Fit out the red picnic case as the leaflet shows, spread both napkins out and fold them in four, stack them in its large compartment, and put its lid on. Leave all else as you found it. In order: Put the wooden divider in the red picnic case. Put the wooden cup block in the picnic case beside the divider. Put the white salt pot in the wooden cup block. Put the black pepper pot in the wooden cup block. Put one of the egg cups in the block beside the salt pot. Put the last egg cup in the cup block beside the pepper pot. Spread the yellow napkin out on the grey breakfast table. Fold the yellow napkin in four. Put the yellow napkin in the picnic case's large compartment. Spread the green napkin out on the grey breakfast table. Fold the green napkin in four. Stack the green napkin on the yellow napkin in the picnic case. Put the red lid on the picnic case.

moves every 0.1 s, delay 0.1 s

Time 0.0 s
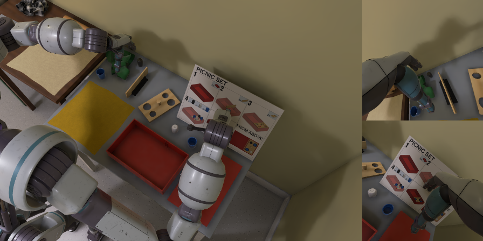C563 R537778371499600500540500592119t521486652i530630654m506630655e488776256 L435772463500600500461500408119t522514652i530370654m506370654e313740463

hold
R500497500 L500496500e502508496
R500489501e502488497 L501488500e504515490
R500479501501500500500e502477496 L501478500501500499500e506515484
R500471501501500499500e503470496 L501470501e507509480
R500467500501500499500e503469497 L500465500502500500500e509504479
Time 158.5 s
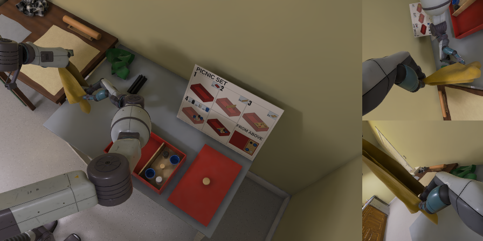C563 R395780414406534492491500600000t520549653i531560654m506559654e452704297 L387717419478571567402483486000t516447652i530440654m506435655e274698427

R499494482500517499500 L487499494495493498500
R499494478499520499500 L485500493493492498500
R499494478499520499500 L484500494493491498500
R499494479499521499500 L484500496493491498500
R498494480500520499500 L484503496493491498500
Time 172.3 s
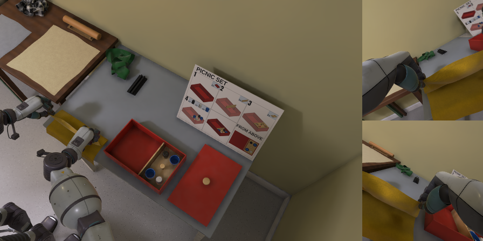C563 R402802369515590540549458576000t519547653i529559654m507557652e447735236 L349802403530590530451542424000t516448652i530441654m506435655e209745400

L498508496502500499500
hold
R501502500500500500500
L499500500
hold
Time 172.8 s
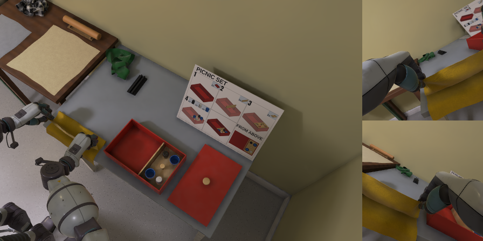C563 R401804367517589543548455575000t519547653i529559654m507557652e447736235 L348805401532589533452545425000t516448652i530441654m506435655e209746398

R500500500
hold
hold
hold
hold
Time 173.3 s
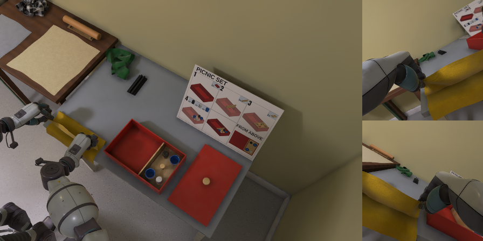C563 R401804367517589543548455575000t519547653i529559654m507557652e447736235 L348805401532589533452545425000t516448652i530441654m506435655e209746398

hold
hold
hold
L501500500
R502500499 L503500498 B500502500
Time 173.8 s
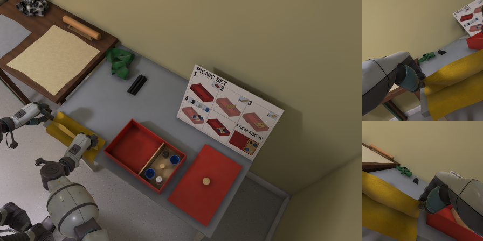C563 R401804367517589543548455575000t519547653i529559654m507557652e447736235 L348805401532589533452545425000t516448652i530441654m506435655e209746398

R505500497 L505500497 B500505500
R507500495 L507500495 B500508500
R508500494 L508500495 B500511500
R510500493 L510500493 B500513500
R512500492 L511500492 B500515500
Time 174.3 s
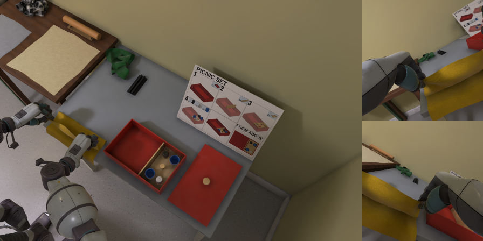C563 R401805367517589543548455575000t519547653i529559654m507557652e444733234 L348804401532589533452545425000t516448652i530441654m506435655e209749400

R513500492 L513500491e515508500 B500516500
R513500492 L514500491e516508500 B500516499
R514500492 L513500492e515507500 B500516499
R513500491 L512500492e514508498 B500515500
R511500492 L511500493e512507498 B500514500
